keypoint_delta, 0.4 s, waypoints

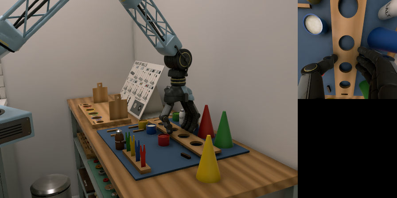R 109 365 1073, 0 100 1, 92 0 39, 56, tips 0 -41 176, 30 38 178, 0 38 178, -30 39 178. Base. Camera 411, -1 22 98, 100 4 0

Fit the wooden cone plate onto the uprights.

R500476500513499504486500493t500525493i500487497m500488497r500488497 B500500500
